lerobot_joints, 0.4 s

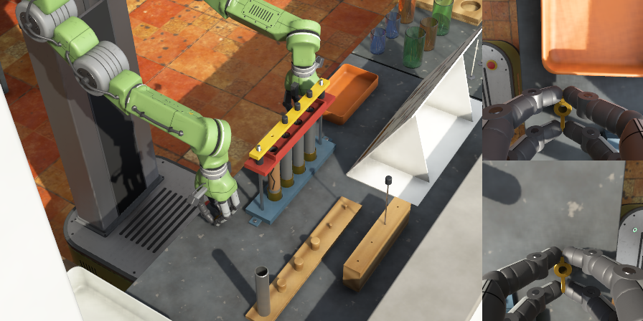R joints 2 -20 64 43 147 105 -34, 466 -211 737, -1 0 -100, -100 2 1, 0, tips 18 -8 146, 18 8 146, -18 8 146, -18 -7 147. L joints -3 -25 73 36 148 102 -30, 458 181 740, 0 0 -100, 100 -1 0, 0, tips 18 7 146, 18 -8 146, -18 -7 146, -18 8 146. Torso joints 711. Base. Camera 1269 -1147 2147, -43 56 -71, 82 56 -6
{"right_j1.pos": 2.0, "right_j2.pos": -20.4, "right_j3.pos": 64.3, "right_j4.pos": 42.7, "right_j5.pos": 146.9, "right_j6.pos": 105.1, "right_j7.pos": -34.2, "right_grip.pos": 0, "right_thumb_x.pos": 18.4, "right_thumb_y.pos": -7.6, "right_thumb_z.pos": 146.3, "right_index_x.pos": 18.4, "right_index_y.pos": 7.6, "right_index_z.pos": 146.3, "right_middle_x.pos": -18.4, "right_middle_y.pos": 7.8, "right_middle_z.pos": 146.3, "right_ring_x.pos": -18.4, "right_ring_y.pos": -7.3, "right_ring_z.pos": 146.6, "left_j1.pos": -2.5, "left_j2.pos": -25.3, "left_j3.pos": 73.0, "left_j4.pos": 36.5, "left_j5.pos": 148.5, "left_j6.pos": 101.6, "left_j7.pos": -29.7, "left_grip.pos": 0, "left_thumb_x.pos": 18.5, "left_thumb_y.pos": 7.2, "left_thumb_z.pos": 146.1, "left_index_x.pos": 18.4, "left_index_y.pos": -7.9, "left_index_z.pos": 146.3, "left_middle_x.pos": -18.4, "left_middle_y.pos": -7.1, "left_middle_z.pos": 146.2, "left_ring_x.pos": -18.4, "left_ring_y.pos": 8.0, "left_ring_z.pos": 146.1, "t1.pos": 710.7, "forward.pos": 0.0, "left.pos": 0.0, "turn_left.pos": 0.0}

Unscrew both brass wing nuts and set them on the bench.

{"right_j1.pos": 2.0, "right_j2.pos": -20.5, "right_j3.pos": 63.9, "right_j4.pos": 43.0, "right_j5.pos": 147.2, "right_j6.pos": 104.1, "right_j7.pos": -33.7, "right_grip.pos": 0, "right_thumb_x.pos": 18.4, "right_thumb_y.pos": 0.9, "right_thumb_z.pos": 142.4, "right_index_x.pos": 18.4, "right_index_y.pos": -5.2, "right_index_z.pos": 140.5, "right_middle_x.pos": -18.4, "right_middle_y.pos": -5.3, "right_middle_z.pos": 140.4, "right_ring_x.pos": -18.4, "right_ring_y.pos": 5.9, "right_ring_z.pos": 140.8, "left_j1.pos": -2.6, "left_j2.pos": -24.7, "left_j3.pos": 71.9, "left_j4.pos": 36.3, "left_j5.pos": 148.9, "left_j6.pos": 100.5, "left_j7.pos": -29.2, "left_grip.pos": 0, "left_thumb_x.pos": 18.4, "left_thumb_y.pos": -2.2, "left_thumb_z.pos": 142.0, "left_index_x.pos": 18.4, "left_index_y.pos": 4.7, "left_index_z.pos": 140.3, "left_middle_x.pos": -18.4, "left_middle_y.pos": 5.8, "left_middle_z.pos": 139.7, "left_ring_x.pos": -18.4, "left_ring_y.pos": -4.4, "left_ring_z.pos": 140.3, "t1.pos": 710.7, "forward.pos": 0.1, "left.pos": 0.2, "turn_left.pos": 0.0}
